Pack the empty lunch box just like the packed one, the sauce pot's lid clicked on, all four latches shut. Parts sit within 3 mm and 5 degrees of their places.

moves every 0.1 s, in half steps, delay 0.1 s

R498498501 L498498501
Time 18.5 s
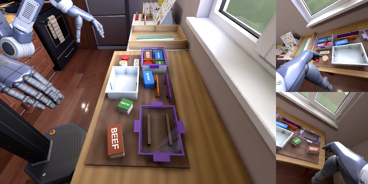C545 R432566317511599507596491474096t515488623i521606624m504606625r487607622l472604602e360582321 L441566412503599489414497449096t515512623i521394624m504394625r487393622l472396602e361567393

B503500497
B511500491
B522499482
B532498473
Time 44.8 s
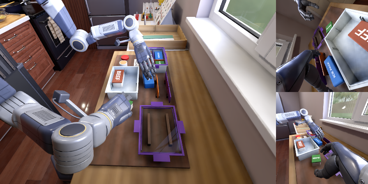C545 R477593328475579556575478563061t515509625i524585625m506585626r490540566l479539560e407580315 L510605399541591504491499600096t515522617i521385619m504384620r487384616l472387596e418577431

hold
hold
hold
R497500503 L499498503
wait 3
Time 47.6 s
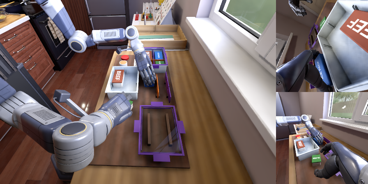C545 R477593329475579556575479563061t515509625i524585625m506585626r490540566l479539560e407580315 L510616400540591504491499600096t516516620i521386619m504388622r488389620l472394601e415578430

L489428500
L478432500498502501500
L449456497498506501500
L422482493500510500500
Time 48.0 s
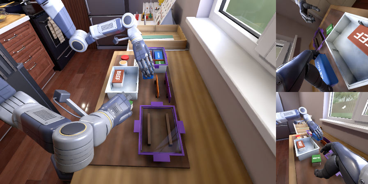C545 R477593329475579556575479563061t515509625i524585625m506585626r490540566l479539560e407580315 L507601400541591503492500600096t516516620i521386619m504389622r487389619l472394601e417578430

L417496492500512500500t496492502r501504501
L426500493500512500500
L441502493500508500500
L460502497500506500500
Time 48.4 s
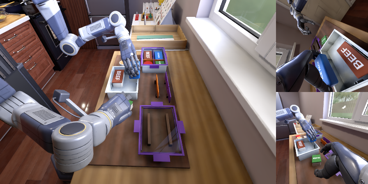C545 R477593329475579556575478563061t515509625i524585625m506585626r490540566l479539560e407580315 L490601398541591500501500600096t515517620i521386619m504389623r488389619l472394601e404581427

L480500499
hold
hold
hold
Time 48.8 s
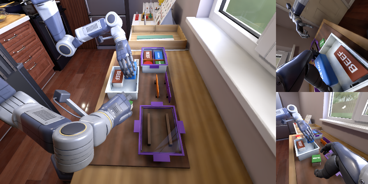C545 R477593329475579556575479563061t515509625i524585625m506585626r490540566l479539560e407580315 L487601398541591499502500600096t514517620i521386619m504389623r488389619l472394601e400582425

hold
L495516498503498501500t497492501m501505501
L493534499505496502500
L493544499
L496548500r500505502
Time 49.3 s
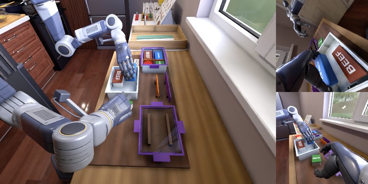C545 R477593329475579556575479563061t515509625i524585625m506585626r490540566l479539560e407580315 L486606397540592502501498600096t514516620i521386619m505389623r488389619l472394601e397582424

L498546501
L498538501
L498528501t498494501m500505501r500507502
L498518501
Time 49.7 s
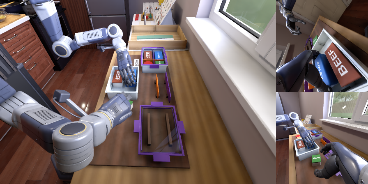C545 R477593329475579556575479563061t515509625i524585625m506585626r490540566l479539560e407580315 L486616397540592502501498600096t514516620i521386619m505389623r488389620l472394601e395582423

L496508500
hold
hold
hold
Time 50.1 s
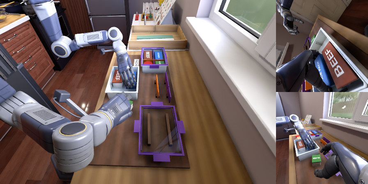C545 R477593329475579556575479563061t515509625i524585625m506585626r490540566l479539560e407580315 L486618397540592502500498600096t514517620i521386619m504389623r488390620l472394601e394582423

hold
R500500511494496496500t500497500i500503500m500503500 L498500501t499497501i500504502m500502501r500503501
R504502520486490491500 Lt500499500i500500501m500500501r500500501
R505504528480484489500 Lt500501499i500499499m500499499r500498499l500499499
R506506536477482486500 L498498501502500499500m500499499r500499499
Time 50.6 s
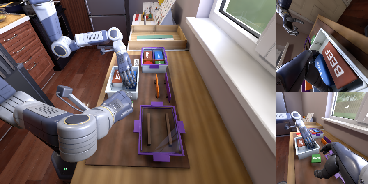C545 R478594331476584549570480568066t515507625i524587625m506587626r490540566l479539560e407580315 L486618397540592501501498600096t515518619i521383619m504388623r487389620l472394601e394582423

R507506538474482484500 L497494499510496498500
R504506537474482484500 L497490497519492499500
R504506537475482482500 L494486496523490499500l499496498
R504506537475482482500 L493486494525490498500
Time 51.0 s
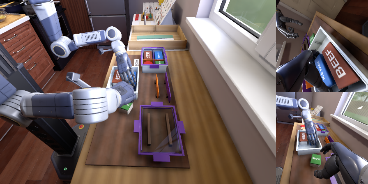C545 R480596339481594529558487581067t515506625i524588625m506588626r490540566l479539560e408580316 L486617397540591512497489599096t515518619i521385618m504387622r487388619l473396602e394582423

R504506537475482482500 L496488500521492498500i500501501
R504508537477484481500 L497492510514494498500m500498499r500497498l500497498
R503514535479486480500 L497494514510496498500t500501500l500494496
R502522532482488481500 L495494515508496499500m500499499r500497498
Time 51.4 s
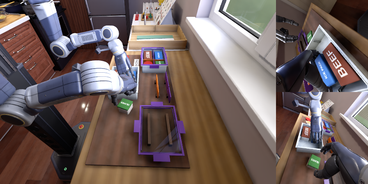C545 R482598346492599509545495589067t515506625i524588625m506588626r490540566l479539560e408580317 L485615399540588527491475596096t515518619i521385619m504386621r487387618l472391599e394582423

R500528522487492488500 L496496510m500500499
R500530511493496494500
R500520504 Li500502501
Lm500501500
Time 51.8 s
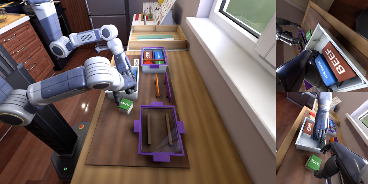C545 R483605350500600500540500592067t515506625i524588625m506588626r490540566l479539560e405581317 L485614400539587530489472595096t515519619i521385619m504385620r487385616l472388597e393582423

R497500499
hold
hold
hold
L499474496
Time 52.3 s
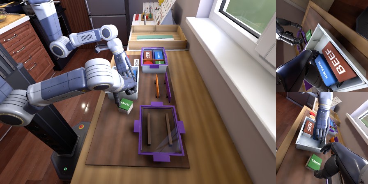C545 R483605350500600501540500592067t515506625i524588625m506588626r490540566l479539560e405581317 L485614400539587530489472596096t515519619i521386619m504385620r487385616l472388597e393582423

L498450494501500502500
L493442505501494508500
L489446520500488515500t500501500i500499500l500499499
L486464529496482521500
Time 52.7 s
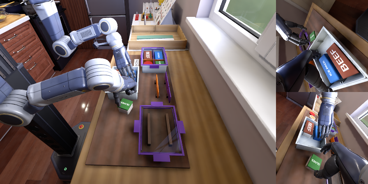C545 R483605350500600501540500592067t515506625i524588625m506588626r490540566l479539560e405581317 L484606400536588531488472595096t515519619i521387620m504386620r487385616l472388597e398582424

L484482535493478526500
L480490536494478528500
L480492536493478526500
L482494535493478525500t500501500
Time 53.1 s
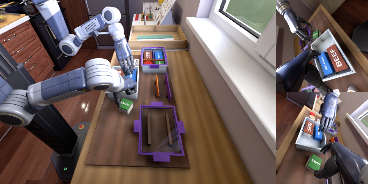C545 R483605350500600501540500592067t515506625i524588625m506588626r490540566l479539560e405581317 L480601408515594531480473594096t515520619i521386620m504386620r487385616l472389598e405581426

L485494532492480523500
L486494525494484517500
L490496517496490512500
hold
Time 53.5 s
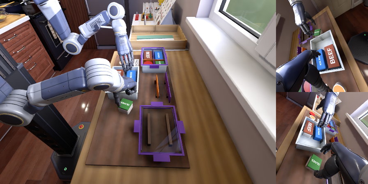C545 R483605350500600501540500592067t515506625i524588625m506588626r490540566l479539560e405581317 L476600414495597526470474592096t515521618i521386620m504386620r487385616l472389598e408580428

L496498501498498501500
hold
hold
hold
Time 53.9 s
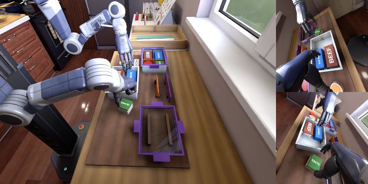C545 R483605350500600501540500592067t515506625i524588625m506588626r490540566l479539560e405581317 L475599415492597524469475591096t515521618i521386620m504386620r487385616l472389597e409580428

Lt500499500i499501500m500507502r500502501
Lt500496502i497504502m500535499r500519503l500507504
Lt501493503i496507503m501558481r501558492l502535509
Lt501491504i496507503m502559460r502571461l506566491
Li497505502m502536461r502550451l506562460
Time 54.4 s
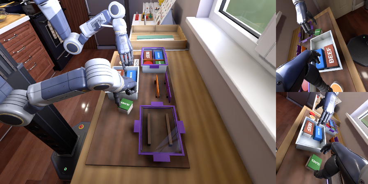C545 R483605350500600501540500592067t515506625i524588625m506588626r490540566l479539560e405581317 L475600415492597524469475592090t515517621i517391622m505433611r488425616l474411608e409580428

Lt500496502m501513476r501519459l502534455
Lt500500501
Lm500501494r501501494l500500491
Ll501500496
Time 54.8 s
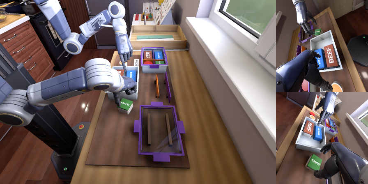C545 R483605350500600501540500592067t515506625i524588625m506588626r490540566l479539560e405581317 L475599415492597524469475592072t515512623i515394623m506456579r489460568l478461563e409580428

Lr501500499l501500498
Lr500500499
hold
L499500498t500493501i500512502
L499506498t500486501i500518502
L498512501t500485501
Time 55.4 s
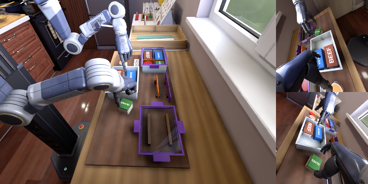C545 R483605350500600501540500592067t515506625i524588625m506588626r490540566l479539560e405581317 L475600415492597524469475592070t515511623i515396624m506456575r490460566l478461560e409580428

L498514501i500506500
L497514499i500502500
L497512499t499499498
L498512501t499501500i500505500m500500499l501500499
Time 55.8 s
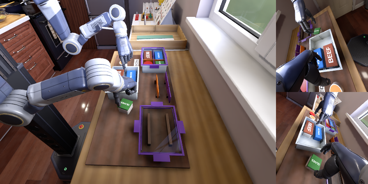C545 R483605350500600501540500592067t515506625i524588625m506588626r490540566l479539560e405581317 L475603415491597524469475592047t516496625i515411625m506456575r490460566l478461560e407581428

L498514501t500499500i500501500
L497514499t500499500i500499500
L497512499
L497510499
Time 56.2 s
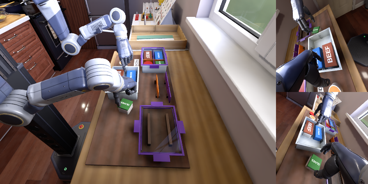C545 R483605350500600501540500592067t515506625i524588625m506588626r490540566l479539560e405581317 L475606415492597524469475592045t515495624i515413625m506456574r490460566l479461559e406581427

L498506501
hold
hold
hold
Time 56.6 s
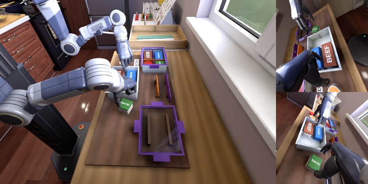C545 R483605350500600501540500592067t515506625i524588625m506588626r490540566l479539560e405581317 L475608415492597524469475591046t515495624i515412625m506456574r490460566l479461559e405581427

hold
L497506497
L495514498503502501500
L496516500
L497514499
L497512499
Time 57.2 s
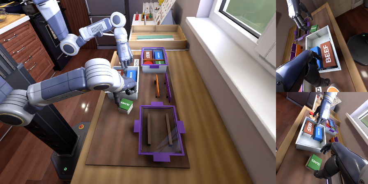C545 R483605350500600501540500592067t515506625i524588625m506588626r490540566l479539560e405581317 L475610415491596525470473591046t515495624i515412625m506456574r490460566l479461559e404581427

L497510499
L499506498
L502502499
hold
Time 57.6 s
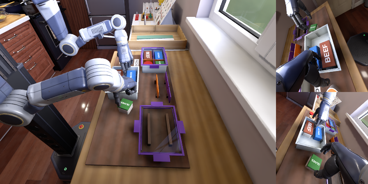C545 R483605350500600501540500592067t515506625i524588625m506588626r490540566l479539560e405581317 L475612415491596525470473591046t515495624i515412625m506456574r490460566l479461559e404581426

L502498499
hold
hold
hold
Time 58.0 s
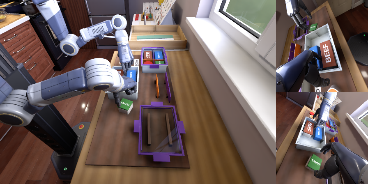C545 R483605350500600501540500592067t515506625i524588625m506588626r490540566l479539560e405581317 L476612415491596525470473591046t515495624i515412625m506456574r490460566l479461559e404581427

hold
hold
L500500500
L502500499
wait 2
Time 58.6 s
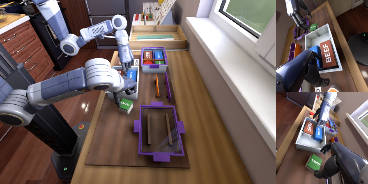C545 R483605350500600501540500592067t515506625i524588625m506588626r490540566l479539560e405581317 L476612415491596525470473591046t515495624i515412625m506456574r490460566l479461559e405581427

hold
hold
hold
R498516501 L496480500
R500534500499500498500 L496462500
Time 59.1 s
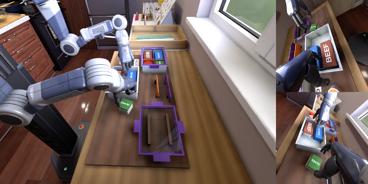C545 R483605350500600501540500592067t515506625i524588625m506588626r490540566l479539560e405581317 L476612415491596525470473591046t515495624i515412625m506456574r490460566l479461559e405581427

R498540501 L497452499
R497538499 L497450499e521494515
R497532499 L498458501
R499524498 L498470501
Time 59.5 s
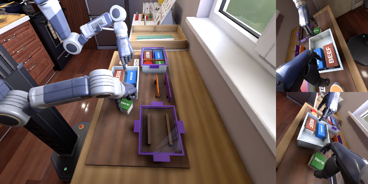C545 R483614350500600500540500592067t515506625i524588625m506588626r490540566l479539560e402581317 L476602415492596525470473591046t515495624i515412625m506456574r490460566l479461559e408580429

R498512501 L497484499
R498502501
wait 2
L498500501
Rt500504500i500495500m500496500 L497500503500498500500
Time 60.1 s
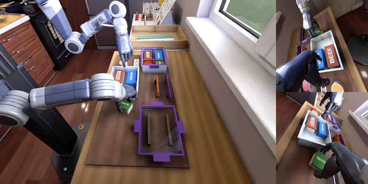C545 R483617350500600500540500592067t515506625i524588625m506588626r490540566l479539560e401581317 L476599415491596525470473592046t515495624i515412625m506456574r490460566l479461559e410580430

Rt500505500m500495500 L497498510497490503500
Ri500495500m500495500 L497496519494482507500
Rt500504500i500495500m500495500 L499496529490474508500
Rt500504500i500495500m500495500 L499494535488468509500
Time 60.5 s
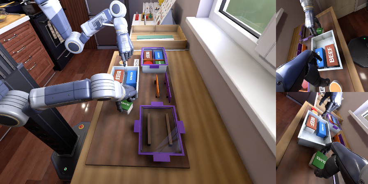C545 R483617350500600500540500592058t515510625i524583625m506583626r490540566l479539560e401581317 L476599417487597522464475590046t515495624i515412625m506456574r490460566l479461559e410580430

Rt500504500 L497494536489466511500
Rt500502500i500499500m500499500 L495496536488466509500
Rt500508499i500497500m500497499r500500498l500500499 L495496536488466507500
R497498499t501515498i499494499m500494498r500500497l500500497 L495494536488466507500
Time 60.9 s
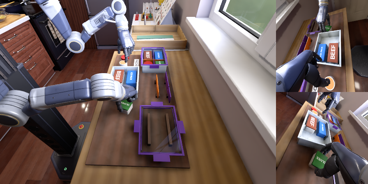C545 R483617350500600500540500592053t515511625i524580625m506580626r490540566l479539560e401581317 L475598425476597508444479580046t515495624i515412625m506456574r490460566l479461559e410579431

R497488499t501516498i499493499m500493498l501500497 L495494536488466507500
R497472499t501516498i499490499m500491498r500500497 L495496536486466508500
R500452500m500491498r500500497l501501497 L494496535485466506500
R498436501498498501500 L494494535486466503500
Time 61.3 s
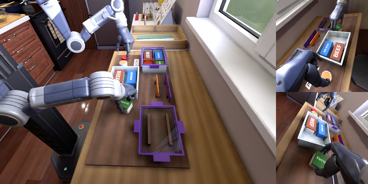C545 R483614350500600500540500591050t515514624i523579625m506579625r490540563l479539557e402581317 L474597432470595491425483564046t515495624i515412625m506456574r490460566l479461559e410580431

R497430510498490501500i500492499m500492499r500500497 L493494535486466503500
R497436525500480500500t500514498i500493499m500493499r500500497l500500498 L493496535486466502500
R495462552500470500500t500512498i500494499m500494499l500500498 L493496535486468502500
R494490576500464500500t500510499i499495500m500495499r500501498l500500498 L493496535486468502500
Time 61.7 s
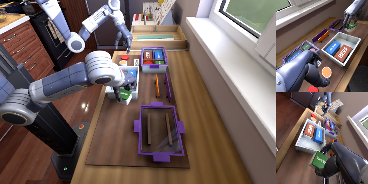C545 R483600353500600500533500594050t515514624i524578625m506579625r490540559l479540554e409580317 L473596440473592472411487544046t515495624i515412625m506456574r490460566l479461559e408580431

R496504581500464500500t501509499i499496500l500501499 L493496535487466499500
R495504573500464500500t501509500m500496500r499501499l500501499 L493496535487466499500
R494502556500462500500m500496499r499501499 L492496533486466497500
R496502538502460499500l500501499 L491496532486466497500
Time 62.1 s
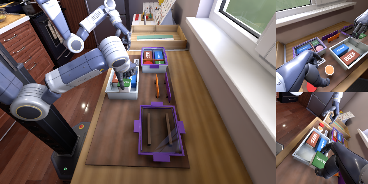C545 R482599370500600499506501600051t515513624i523579626m506579626r490541557l479541552e418577320 L472595447482588456403491521046t515495624i515412625m506456574r490460566l479461559e406580430

R498500516503448501500r500501499 L491496532486466497500
R499498503500432500500 L491496532487466494500
R499498498500418500500t500512498i500494499m500495499r500502499 L491496532487466494500
R497498497500410500500m500494499 L491496532487466494500
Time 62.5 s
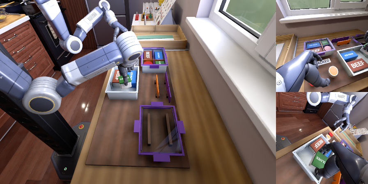C545 R482600375500600499465501594051t515513625i523579626m506579625r490542556l478542551e429572323 L471594454498583444400495495046t515495624i515412625m506456574r490460566l479461559e403581428

R497498499500406500500 L489496530486466493500
R499498498500406500500 L489496530488466492500
R497498499500414500500t501511499e556440523 L490496528491468493500
R497498499500426500500e552440507 L492496523491472493500
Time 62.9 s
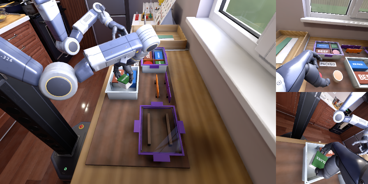C545 R482600375500600500408501540050t515513624i524578625m507579625r490543556l478542551e446557328 L470593463521575438406498467046t515495624i515412625m506456574r490460566l479461559e399582424

R499498496500444500500t501510499i499495499m499495499e541450501 L492496518493478494500
R498498494500462500500e527462502 L494496511496484495500
R497498497500480500500 L495498504497490497500
Rt501511499i500495500
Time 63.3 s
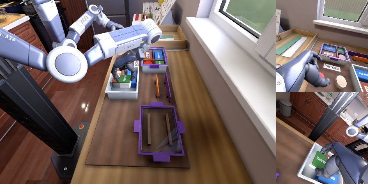C545 R482600375500600499400500505051t515513624i524579625m506579625r490543556l478542551e452549328 L470593466533571438412500453046t515495624i515412625m506456574r490460566l479461559e397582422

Rt501512499i500494500m500494499
Rt501513499
hold
Rt500511499 L499498498
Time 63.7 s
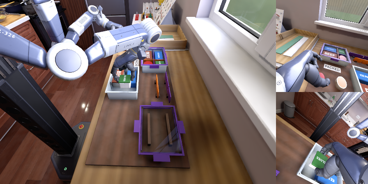C545 R482600375500600499400500502050t516513624i524579625m506579625r490543556l478542551e453549329 L470593467534571438412500452046t515495624i515412625m506456574r490460566l479461559e396582422

Rm500495499
Rt500510499i500495499
Rt500509499
hold
R499498496
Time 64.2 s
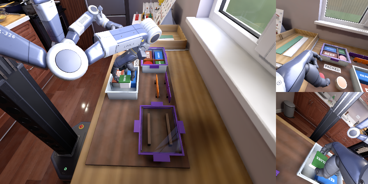C545 R482600375501600499400501502051t515513624i524579625m506579625r490543556l478542551e453549329 L470593467534571438412500452046t515495624i515412625m506456574r490460566l479461559e397582422

R498498494t500510499 L498498494
hold
Rt501511499i499495500
hold
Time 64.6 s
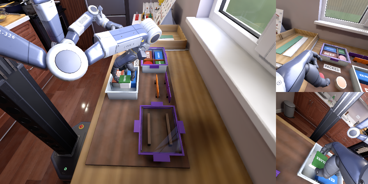C545 R482600374501600499400501502051t515513624i524579625m506579625r490543556l478542551e452549328 L470593466534571438412500452046t515495624i515412625m506456574r490460566l479461559e396582421

R497498499
R496506500503500501500
R496520500507502501500
R496534500507502501500
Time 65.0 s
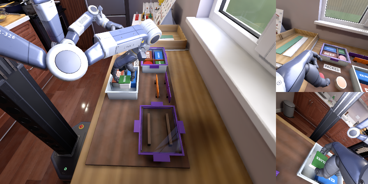C545 R482601375500600501400500502051t516513624i524579625m506579625r490543556l478542551e452549328 L470593466534571438412500452046t515495624i515412625m506456574r490460566l479461559e396582421

R497544497
R497548497
R497542499
R497532499
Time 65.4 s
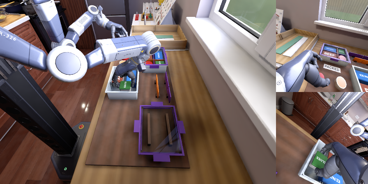C545 R481611375499600503400499503051t516513624i524579625m506579625r490543556l478542551e451551329 L470593466534571438412500452046t515495624i515412625m506456574r490460566l479461559e396582421

R497524499
R497514497
hold
hold
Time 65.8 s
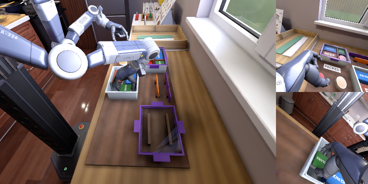C545 R481616375499600503400499503051t515513624i523579625m506579625r490543556l478542551e451551331 L470593466534571438412500452046t515495624i515412625m506456574r490460566l479461559e396582421

hold
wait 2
R499498496
R499496496
hold
